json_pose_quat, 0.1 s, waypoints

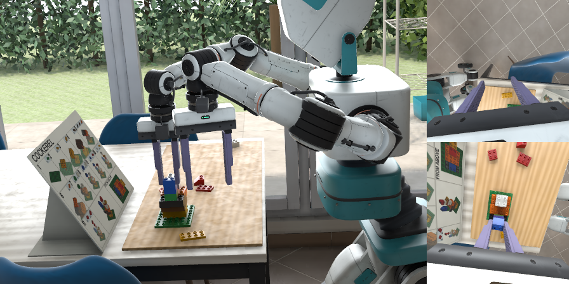R 533 27 135, 0 -1 -100, -100 7 0, 31. L 424 280 220, 0 0 -100, 99 16 0, 76. Base. Camera 387 1606 733, 1 -95 -30, -100 1 -7
{"right": {"position": [0.533, 0.027, 0.135], "rotation": [0.002, 0.681, -0.732, 0.001], "gripper": 0.031}, "left": {"position": [0.424, 0.280, 0.220], "rotation": [0.000, 0.648, 0.762, 0.000], "gripper": 0.076}, "base": [0.000, 0.000, 0.000]}

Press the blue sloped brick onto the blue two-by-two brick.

{"right": {"position": [0.533, 0.026, 0.133], "rotation": [0.001, 0.681, -0.732, 0.002], "gripper": 0.040}, "left": {"position": [0.424, 0.280, 0.221]}}
